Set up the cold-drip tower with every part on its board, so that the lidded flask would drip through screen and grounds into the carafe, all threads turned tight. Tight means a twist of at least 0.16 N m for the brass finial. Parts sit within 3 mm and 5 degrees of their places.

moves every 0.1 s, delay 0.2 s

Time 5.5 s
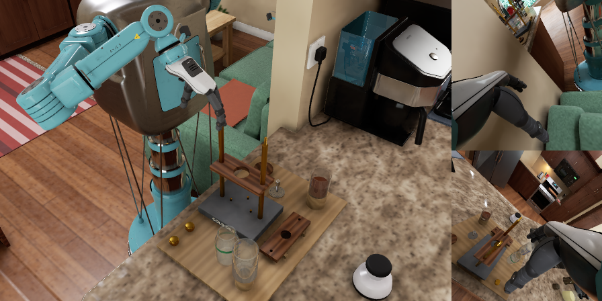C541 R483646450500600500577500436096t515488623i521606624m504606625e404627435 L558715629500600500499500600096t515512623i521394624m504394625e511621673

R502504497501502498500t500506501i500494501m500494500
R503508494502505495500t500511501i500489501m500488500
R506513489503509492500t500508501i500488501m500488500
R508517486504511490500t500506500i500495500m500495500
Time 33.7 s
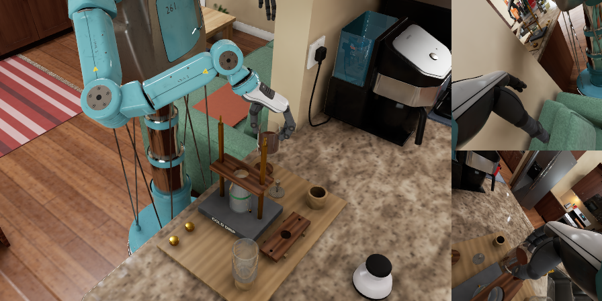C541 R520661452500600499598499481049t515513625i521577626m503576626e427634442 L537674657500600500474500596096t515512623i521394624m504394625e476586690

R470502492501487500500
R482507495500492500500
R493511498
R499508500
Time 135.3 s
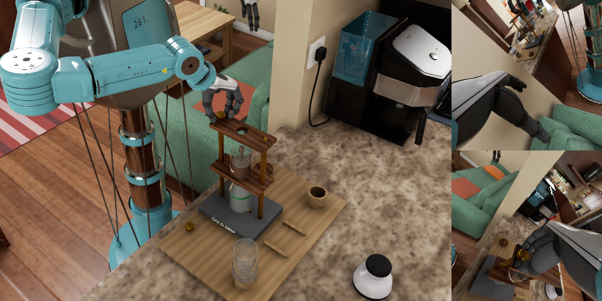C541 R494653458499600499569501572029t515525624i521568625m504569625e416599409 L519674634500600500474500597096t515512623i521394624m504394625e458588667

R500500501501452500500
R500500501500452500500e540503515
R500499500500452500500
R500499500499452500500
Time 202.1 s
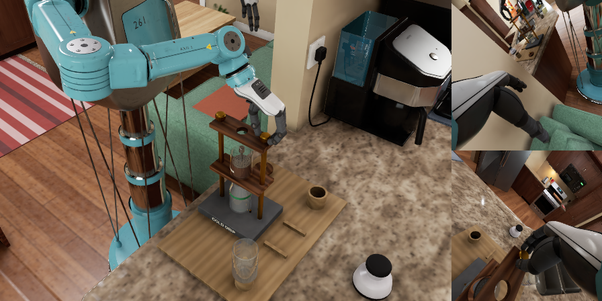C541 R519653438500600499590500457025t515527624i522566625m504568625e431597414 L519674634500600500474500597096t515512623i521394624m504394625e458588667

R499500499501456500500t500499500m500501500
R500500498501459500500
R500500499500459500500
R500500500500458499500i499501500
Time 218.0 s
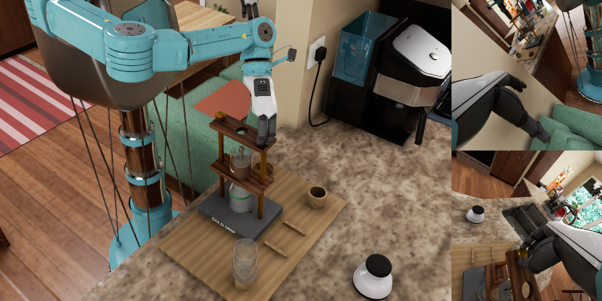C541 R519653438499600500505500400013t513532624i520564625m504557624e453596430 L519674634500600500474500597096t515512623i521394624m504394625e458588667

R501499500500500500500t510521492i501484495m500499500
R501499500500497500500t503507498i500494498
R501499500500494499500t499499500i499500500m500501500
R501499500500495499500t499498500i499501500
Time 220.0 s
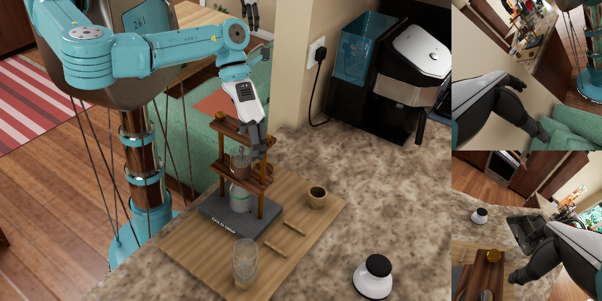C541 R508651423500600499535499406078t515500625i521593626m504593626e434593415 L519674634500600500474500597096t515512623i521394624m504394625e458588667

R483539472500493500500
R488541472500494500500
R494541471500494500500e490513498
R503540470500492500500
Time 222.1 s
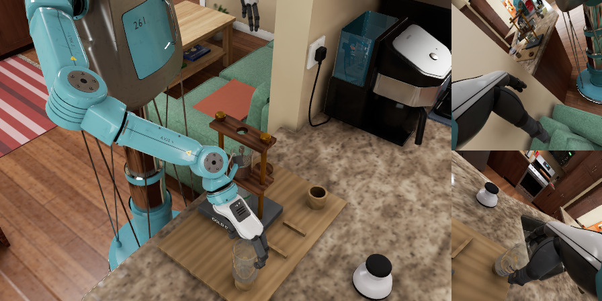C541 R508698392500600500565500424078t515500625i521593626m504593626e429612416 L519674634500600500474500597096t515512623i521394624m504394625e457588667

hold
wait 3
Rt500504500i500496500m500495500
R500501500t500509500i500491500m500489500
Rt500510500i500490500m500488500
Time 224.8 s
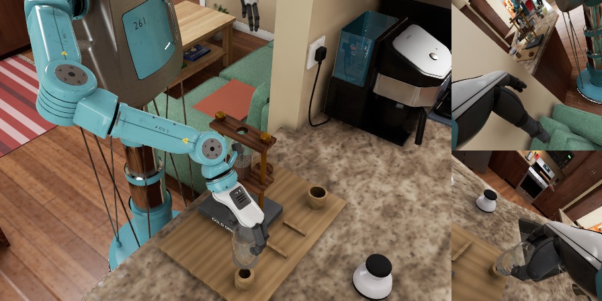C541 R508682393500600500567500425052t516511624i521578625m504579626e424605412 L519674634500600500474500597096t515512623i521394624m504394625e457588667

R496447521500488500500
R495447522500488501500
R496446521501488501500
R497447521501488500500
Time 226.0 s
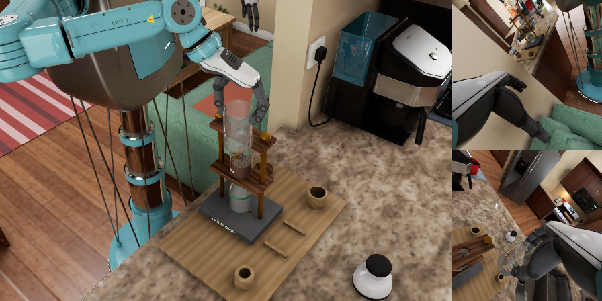C541 R504621426500600500596500474052t516511624i521578625m504579626e411581409 L519674634500600500474500597096t515512623i521394624m504394625e458588667

R506502550501483500500e518495505
R505507542501486500500e517496505
R503511526500492500500
R501513511500497500500
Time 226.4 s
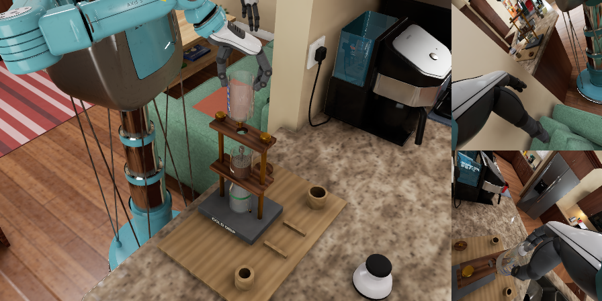C541 R506621446500600500600500498052t516511624i521578625m504579626e418579411 L519674634500600500474500597096t515512623i521394624m504394625e458588667

R500509502t500527495m501488497
hold
R500500500
hold
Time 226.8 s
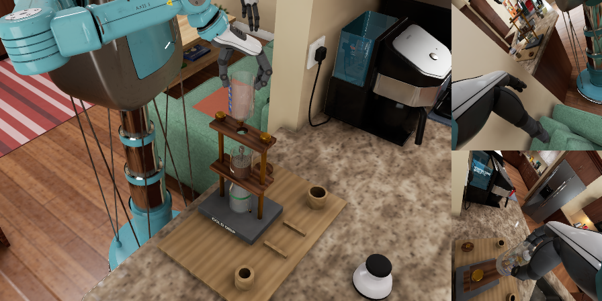C541 R507625449500600500600500501052t515511624i521578625m504579626e419580411 L519674634500600500474500597096t515512623i521394624m504394625e458588667

hold
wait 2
R500501499
R500503500
R501505500
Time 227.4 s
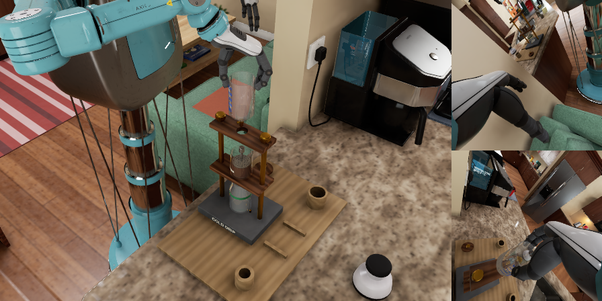C541 R507625449500600500600500501052t515511624i521578625m504579626e420580411 L519674634500600500474500597096t515512623i521394624m504394625e458588667

R501505500499499501500
R501505500
R500505500499500500500
R500506500
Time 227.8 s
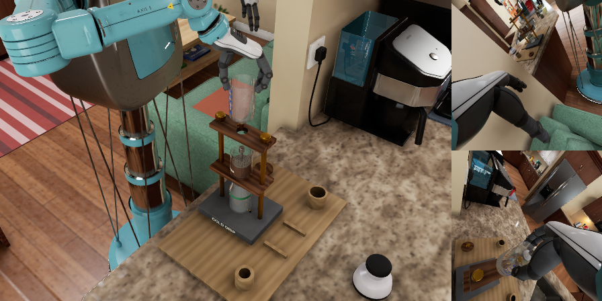C541 R507627449499600499600501502052t515511624i521578625m504579626e420581411 L519674634500600500474500597096t515512623i521394624m504394625e458588667

R500506500499500500500
R501505500
R501505500
R500505500
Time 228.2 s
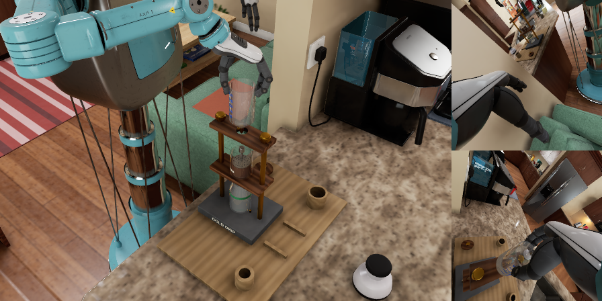C541 R507629449499600498600501502052t515511624i521578625m504579626e421582411 L519674634500600500474500597096t515512623i521394624m504394625e458588667

R500505500
R500505500t502527495i498483497
R500505500
R500505500
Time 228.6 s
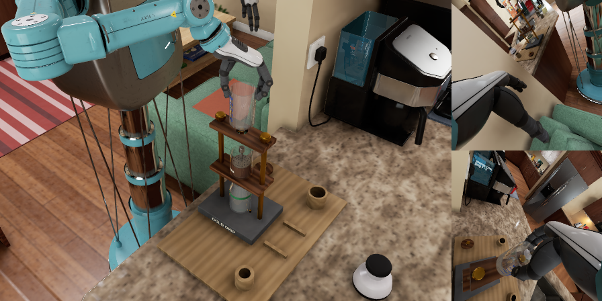C541 R507632449500600498600500502052t515511624i521578625m504579626e421583411 L519674634500600500474500597096t515512623i521394624m504394625e458588667

R500505500
R500505500
R499505500
R499505500
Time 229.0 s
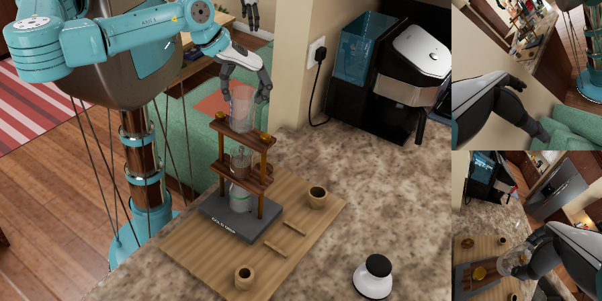C541 R507634449499600498600501502052t516511624i520578625m504579626e421584411 L519674634500600500474500597096t515512623i521394624m504394625e458588667

R500504500
R500503500
R500502500
R500501500
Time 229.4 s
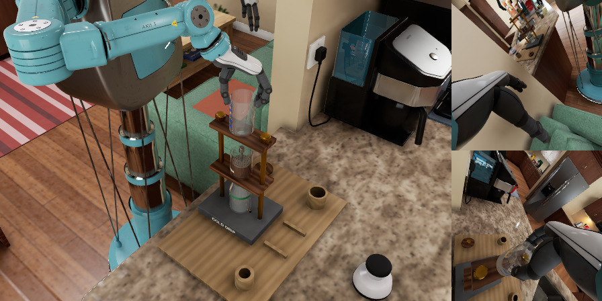C541 R507636449499600498600501502052t516511624i520578625m504579626e421585411 L519674634500600500474500597096t515512623i521394624m504394625e458588667

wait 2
Rt500518498i500489499m501492499
Rt500504500i500497500m500498500
Rt500499500i500501500m500501500
Rt500499500i500501500m500501500
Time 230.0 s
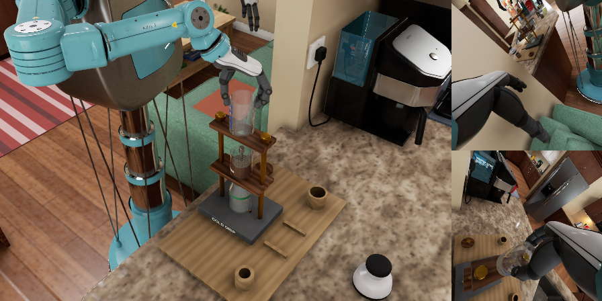C541 R507636449500600498600500502054t516510625i520579626m504579626e421585411 L519674634500600500474500597096t515512623i521394624m504394625e458588667

Rt500499500i500502500m500502500
Rt500498500i500503500m500503500
Rt500494500i500508500m500509500
Rt500492500i500510500m500510500
Rt500496500i500507500
R500499500
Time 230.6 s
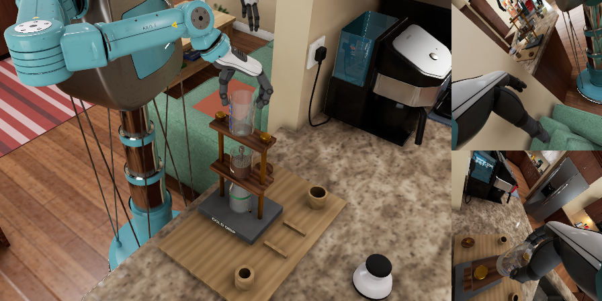C541 R507637449499600498600501502068t516504625i520587626m504587626e421585411 L519674634500600500474500597096t515512623i521394624m504394625e458588667

R500491500i501501500
R500482501
R500479508e504488503
R501482518500501500500e509485505
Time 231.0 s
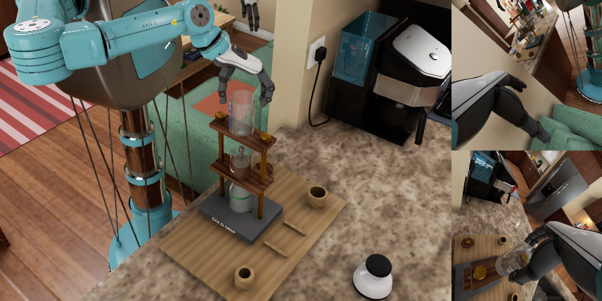C541 R507633449500600498600500502073t516503624i521590626m504591626e421584411 L519674634500600500474500597096t515512623i521394624m504394625e458588667

R502499530500502500500e518494507
R503521539500503500500e526503509
R504535542500504500500
R506540540500505500500
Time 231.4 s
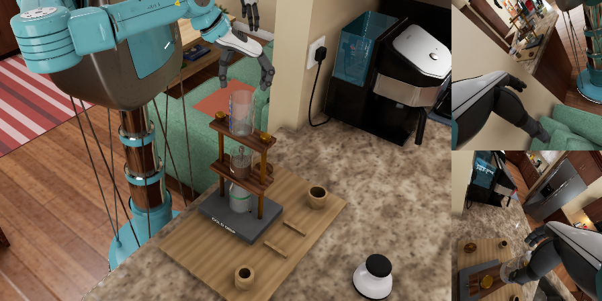C541 R508633460499600498600500499073t516503624i521590626m504591626e428581414 L519674634500600500474500597096t515512623i521394624m504394625e458588667

R507544535500506500500
R509546530501507500500
R510549524501508499500
R511552518500509499500e525531519
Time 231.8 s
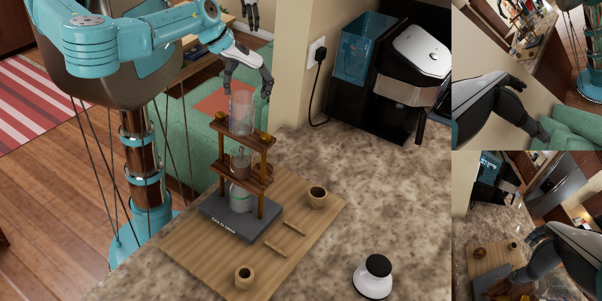C541 R511651476499600498600501490073t516503624i521590626m504591626e443590421 L519674634500600500474500597096t515512623i521394624m504394625e458588667

R513553514500510499500e523532522
R514553512501510500500e520533523
R513553511501510500500e516535524
R513554511500510499500e514537527
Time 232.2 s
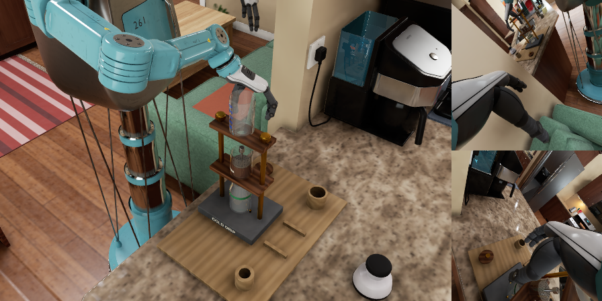C541 R516673482499600499597501476073t516503624i521590626m504591626e453603430 L519674634500600500474500597096t515512623i521394624m504394625e458588667

R514554511500511499500e512537529
R514553510500511499500e510536532
R513551510500510499500e507534533
R512547509501509499500e505530533
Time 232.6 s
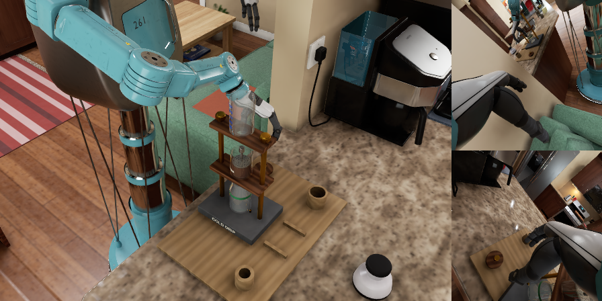C541 R522696487499600499592501461073t516503624i521590626m504591626e458619443 L519674634500600500474500597096t515512623i521394624m504394625e458588667

R509536507501507499500
R506523504500505499500
R503512502
hold
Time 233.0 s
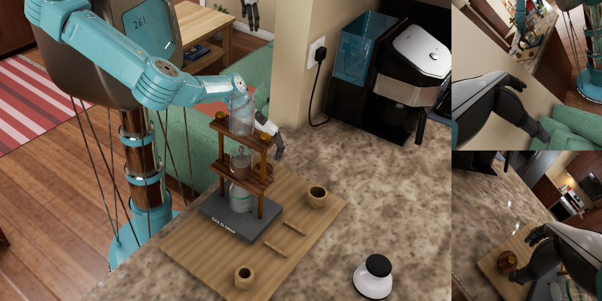C541 R526712490500600500588500452073t516503624i521590626m504591626e460629454 L519674634500600500474500597096t515512623i521394624m504394625e458588667

R500500499500500500500
R500500499
hold
hold
R500506499t500502500i500499500m500498500
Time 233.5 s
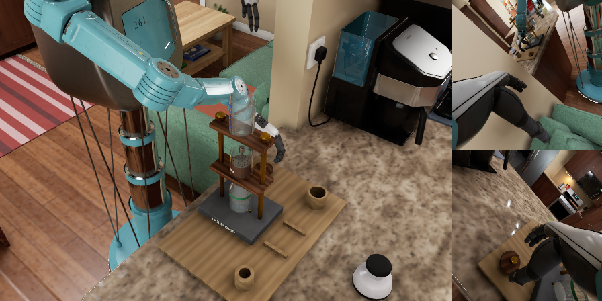C541 R526713490500600500587500451073t516503624i521590626m504591626e460630455 L519674634500600500474500597096t515512623i521394624m504394625e458588667

R500514499t500508500i500493500m500493500
R500520499t500512500i500489500m500488500
R501521499t499511500i500489500m500488500
R500518500t499510500i500489500m500488500
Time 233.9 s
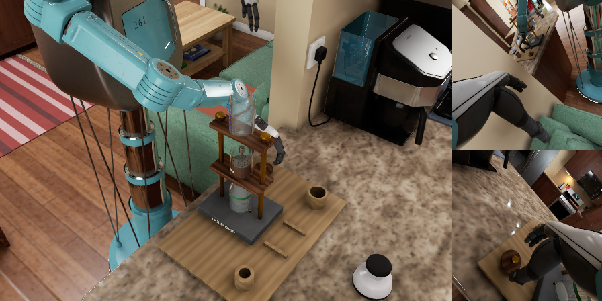C541 R526717490500600500587500451065t516507625i521587626m504587626e459633458 L519674634500600500474500597096t515512623i521394624m504394625e458588667

R500513500t500509500i500495500m500494500
Rt500502500i500494500m500495500
R500502500t500503500
Rm500497499
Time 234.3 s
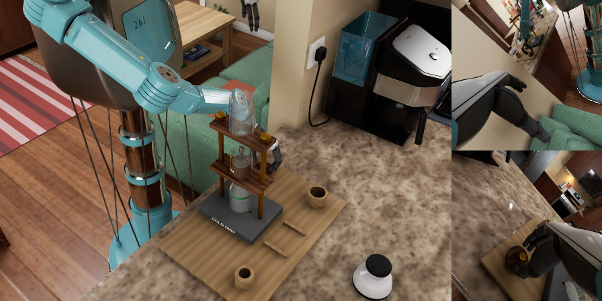C541 R526723490500600500587500451041t515519625i521575626m504574626e458636461 L519674634500600500474500597096t515512623i521394624m504394625e458588667

Rt501511498i500493498m500496498
Rt500501500i500499500m500499500
Rt499500500i500501500m500501500
Rt499496501
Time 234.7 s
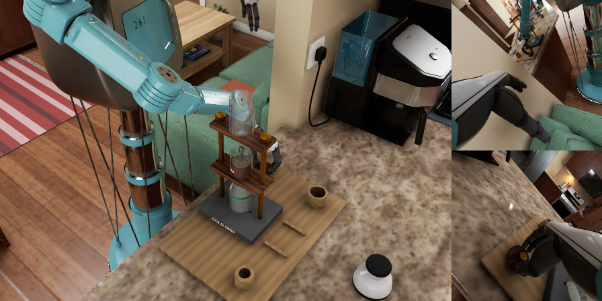C541 R526723490500600500587500451031t515524624i521569625m504570625e458636461 L519674634500600500474500597096t515512623i521394624m504394625e458588667

hold
Rt500503500i500497500m500497500
Rt500509500i500491500m500491500
R500501500t500513500i500488500m500488500
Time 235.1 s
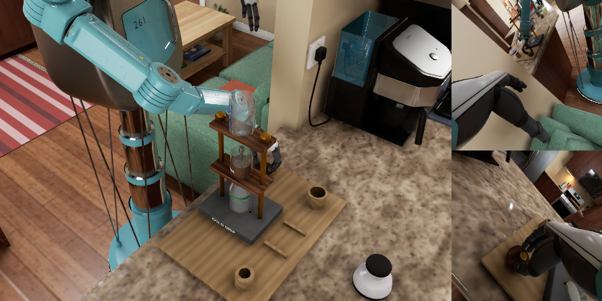C541 R526723490500600500587500451035t515521625i521572625m504572625e458636461 L519674634500600500474500597096t515512623i521394624m504394625e458588667

Rt500513500i500488500m500488500
R500502500t501503499i500498499m500499500
R500501500t501508497i499495498m500498499
Rt502513495i499492497m500498498
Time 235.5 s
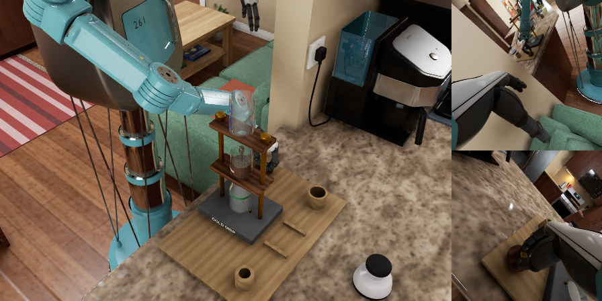C541 R526724490500600500587500451013t515533625i521561626m504560625e458636461 L519674634500600500474500597096t515512623i521394624m504394625e458588667

Rt501515495i499490497m500495498
Rt501513496
R500498500i500490497
R500491500e503493495
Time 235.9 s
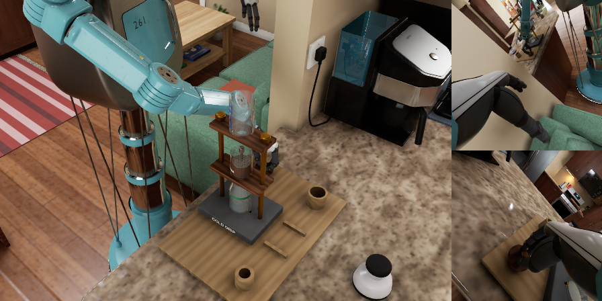C541 R526724490500600500587500451010t515535623i521560625m504560624e458636461 L519674634500600500474500597096t515512623i521394624m504394625e458588667

R500482500e505488489
R500471499e505483483
R500462498500498500500e504479478
R501452496500496500500e503472474
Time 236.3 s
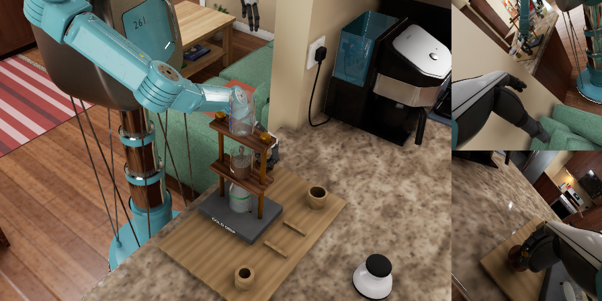C541 R526717490500600500587500451009t515535623i522559625m504560624e459632457 L519674634500600500474500597096t515512623i521394624m504394625e458588667

R500447494500494501500e502468472
R500444493500493501500e500466473
R501444493500493501500e499466476
R501444493500493500500e498465478
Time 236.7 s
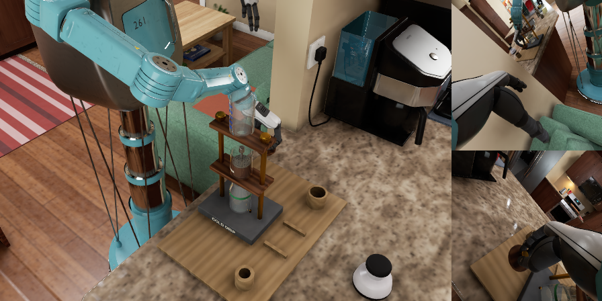C541 R526695488500600500591500458009t515535623i522559625m504560624e460619445 L519674634500600500474500597096t515512623i521394624m504394625e458588667

R500444494500493500500e496464479
R500443494500493500500
R501444493500493501500
R501444493500493501500
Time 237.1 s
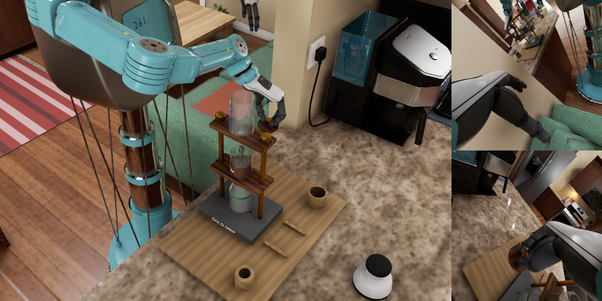C541 R526671485501600500595499468009t515535623i522559625m504560624e458604437 L519674634500600500474500597096t515512623i521394624m504394625e458588667

R501444493500493500500e491466487
R500444492500493500500e491467488
R498444491500492501500e488470489
R495447486500491501500e483473486
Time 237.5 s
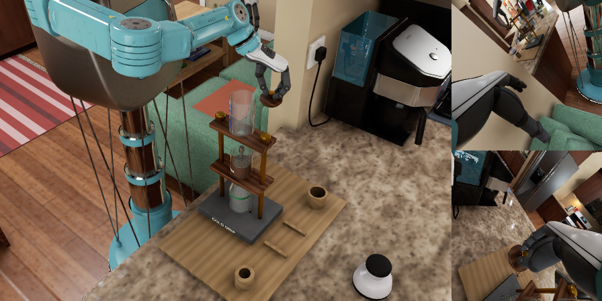C541 R527647482501600500598499478009t515535623i522559625m504560624e455591431 L519674634500600500474500597096t515512623i521394624m504394625e458588667

R491450479500490500500e476475482
R484458470500488500500
R477466463500487500500
R472479458501486501500
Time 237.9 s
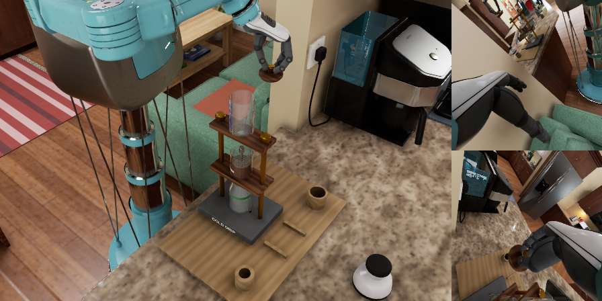C541 R523626473500600500600500493009t515535623i522559625m504560624e445581424 L519674634500600500474500597096t515512623i521394624m504394625e457588667

R471489456500486501500
R472496458500488500500
R476500464500490500500e462505485
R484507478500493501500
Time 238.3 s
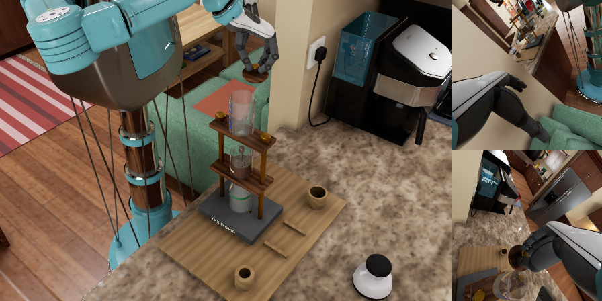C541 R511620455501600500599499512009t515535623i522559625m504560624e426583413 L519674634500600500474500597096t515512623i521394624m504394625e457588667

R494511491
R499510498t502511497m501495498
hold
hold
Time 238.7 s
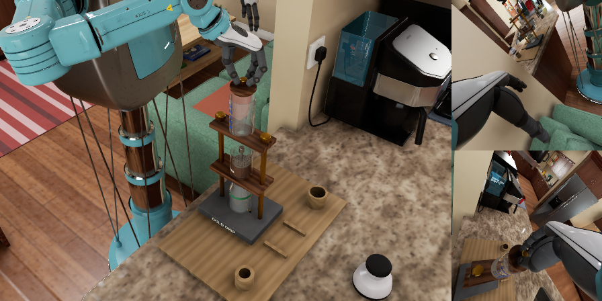C541 R507623449500600500598500519009t515535623i522559625m504560624e419585410 L519674634500600500474500597096t515512623i521394624m504394625e458588667

hold
hold
hold
hold
R500501500
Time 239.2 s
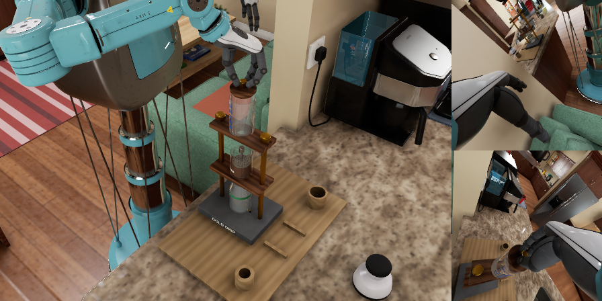C541 R507624449500600500598500518009t515535624i522559625m504559624e419585410 L519674634500600500474500597096t515512623i521394624m504394625e458588667

R499503499500500499500
R499505498
R499506499501500499500
R500506500
R500505500
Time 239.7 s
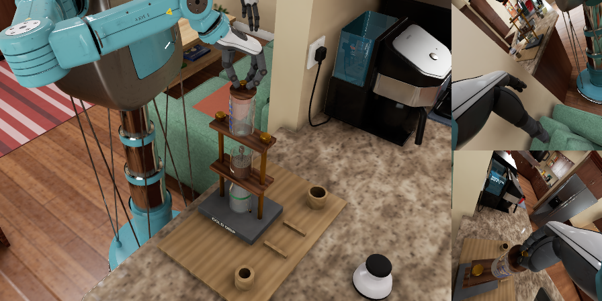C541 R506625449501600500598499518009t515535624i522559625m504559624e418586410 L519674634500600500474500597096t515512623i521394624m504394625e458588667

R500505500
R500504500
R500503500
R500502500
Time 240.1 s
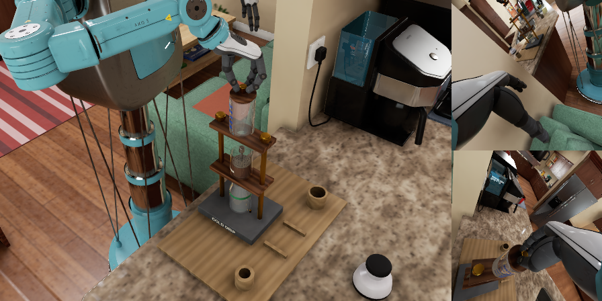C541 R506627449501600501598499519009t515535624i522559625m504559624e418587410 L519674634500600500474500597096t515512623i521394624m504394625e458588667

R500502500
hold
hold
hold
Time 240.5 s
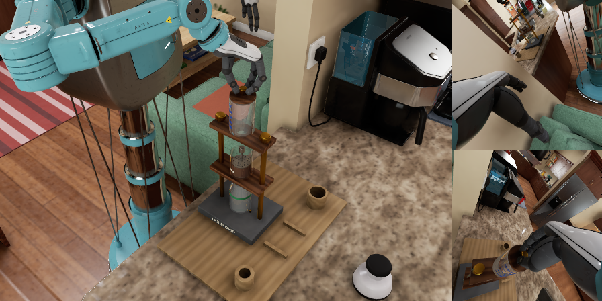C541 R506628449501600501598499519009t515535624i522559625m504559624e418587410 L519674634500600500474500597096t515512623i521394624m504394625e458588667

Rt501506498i499496498m500498499
R500499500t500499500i500499500m500499500
Ri500501500m500501500
Rt500499500i500502500m500502500
Rt500499500i500502500m500503500
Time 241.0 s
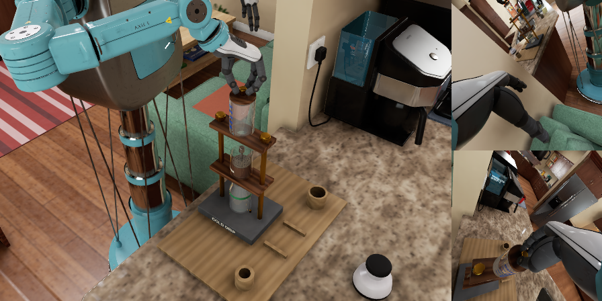C541 R506628449501600501598499519012t515533624i522560625m504560625e418587410 L519674634500600500474500597096t515512623i521394624m504394625e458588667

Rt500498500i500503500m500503500
Rt500492500i500508500m500508500
hold
Ri499505500
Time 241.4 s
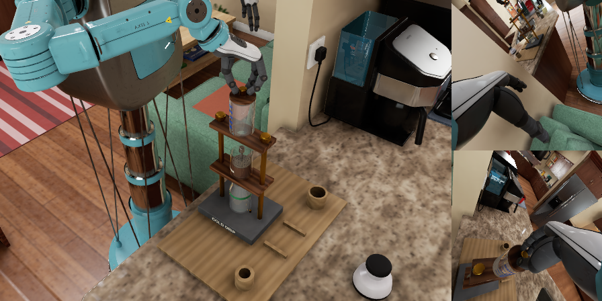C541 R506628449501600501598499519018t515530624i522564625m504564625e418587410 L519674634500600500474500597096t515512623i521394624m504394625e458588667

R500499500i499502500
R500492500
R499484500
R489479499
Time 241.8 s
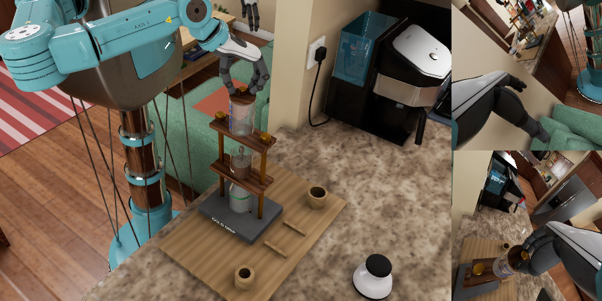C541 R506627449501600501598499519029t515525624i521569625m504569625e418587410 L519674634500600500474500597096t515512623i521394624m504394625e458588667

R477477498
R464484497
R456493496
R455499495
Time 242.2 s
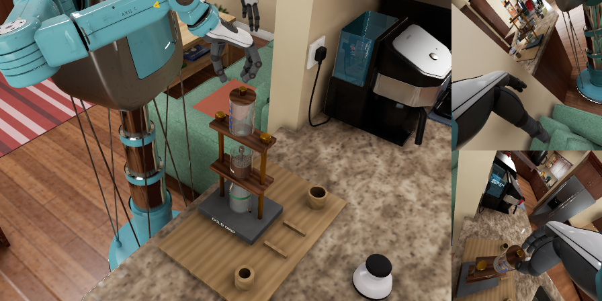C541 R498618448501600501598498519030t515525624i521569625m504569625e410584409 L519674634500600500474500597096t515512623i521394624m504394625e458588667

R458499495
R467499496
R477499498
R489500499
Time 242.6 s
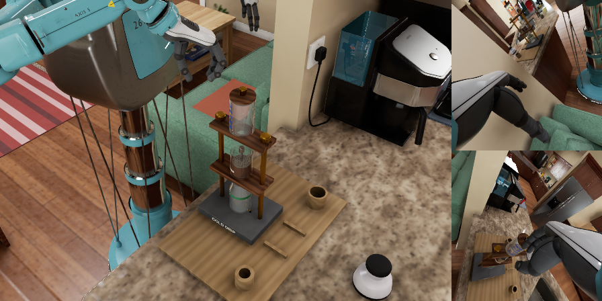C541 R480618446502600501598498518030t515525624i521569625m504569625e393587408 L519674634500600500474500597096t515512623i521394624m504394625e458588667

hold
hold
R500500500
hold
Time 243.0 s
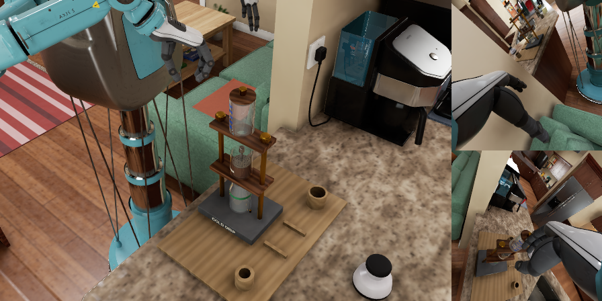C541 R477618446501600501598499519030t515525624i521569625m504569625e390587408 L519674634500600500474500597096t515512623i521394624m504394625e458588667

hold
hold
hold
hold
